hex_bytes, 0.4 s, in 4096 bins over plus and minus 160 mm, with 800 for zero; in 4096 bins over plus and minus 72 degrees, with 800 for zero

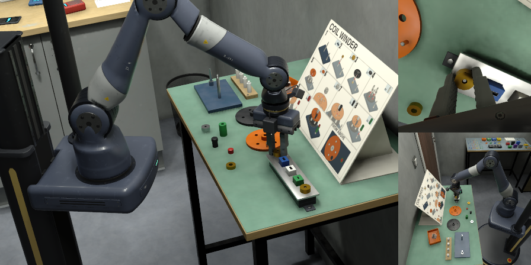R 111 921 1446, 0 100 0, 85 0 -53, 23. Base. Camera 968, -5 50 86, 99 10 0

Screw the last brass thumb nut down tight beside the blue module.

800800800800800805A29800800800
